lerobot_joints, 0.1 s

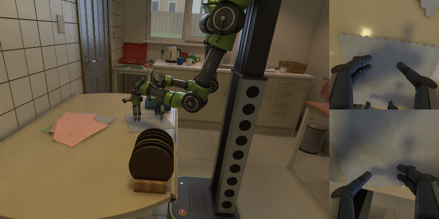R joints -9 -13 112 40 -106 86, 350 -108 820, 0 0 -100, 38 -93 0, 56, tips 0 -37 146, 12 36 147, -12 36 147. L joints -28 9 89 27 -68 137, 497 -49 823, 0 0 -100, 38 -93 0, 56, tips 0 37 145, 12 -36 147, -12 -35 146. Torso joints 656. Base. Camera 279 1116 1342, 3 -93 -36, -100 -6 6
{"right_j1.pos": -9.3, "right_j2.pos": -12.6, "right_j3.pos": 112.3, "right_j4.pos": 40.5, "right_j5.pos": -105.7, "right_j6.pos": 86.2, "right_grip.pos": 44, "right_thumb_x.pos": 0.0, "right_thumb_y.pos": -37.1, "right_thumb_z.pos": 145.5, "right_index_x.pos": 11.5, "right_index_y.pos": 36.1, "right_index_z.pos": 146.9, "right_middle_x.pos": -11.5, "right_middle_y.pos": 35.9, "right_middle_z.pos": 146.8, "left_j1.pos": -27.6, "left_j2.pos": 8.9, "left_j3.pos": 89.5, "left_j4.pos": 26.6, "left_j5.pos": -68.1, "left_j6.pos": 136.6, "left_grip.pos": 44, "left_thumb_x.pos": 0.0, "left_thumb_y.pos": 37.1, "left_thumb_z.pos": 145.3, "left_index_x.pos": 11.5, "left_index_y.pos": -36.0, "left_index_z.pos": 146.8, "left_middle_x.pos": -11.5, "left_middle_y.pos": -35.5, "left_middle_z.pos": 146.2, "t1.pos": 656.4, "forward.pos": 0.0, "left.pos": 0.0, "turn_left.pos": 0.0}

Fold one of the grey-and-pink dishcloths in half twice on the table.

{"right_j1.pos": -7.4, "right_j2.pos": -13.6, "right_j3.pos": 110.9, "right_j4.pos": 39.8, "right_j5.pos": -105.1, "right_j6.pos": 82.9, "right_grip.pos": 45, "right_thumb_x.pos": 0.0, "right_thumb_y.pos": -37.4, "right_thumb_z.pos": 145.6, "right_index_x.pos": 11.5, "right_index_y.pos": 35.7, "right_index_z.pos": 146.8, "right_middle_x.pos": -11.5, "right_middle_y.pos": 36.1, "right_middle_z.pos": 146.8, "left_j1.pos": -29.3, "left_j2.pos": 9.2, "left_j3.pos": 86.9, "left_j4.pos": 25.6, "left_j5.pos": -65.2, "left_j6.pos": 137.1, "left_grip.pos": 44, "left_thumb_x.pos": 0.0, "left_thumb_y.pos": 37.1, "left_thumb_z.pos": 145.3, "left_index_x.pos": 11.5, "left_index_y.pos": -36.3, "left_index_z.pos": 146.8, "left_middle_x.pos": -11.5, "left_middle_y.pos": -35.6, "left_middle_z.pos": 146.1, "t1.pos": 656.4, "forward.pos": 0.0, "left.pos": 0.0, "turn_left.pos": 0.0}
